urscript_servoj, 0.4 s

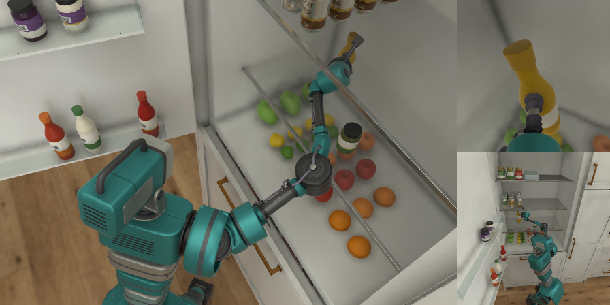R joints 135 46 -106 63 63 -36 -137, 715 -405 139, 94 -13 -32, -13 -99 0, 0. Torso joints 427. Camera -289 -322 971, 54 16 -83, 30 -95 1
servoj([2.3577, 0.7945, -1.8527, 1.0992, 1.0995, -0.6200, -2.3888])
rq_move(255)
set_torso([0.427])

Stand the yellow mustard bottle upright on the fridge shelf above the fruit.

servoj([2.3528, 0.7980, -1.8491, 1.1031, 1.0910, -0.6176, -2.3836])
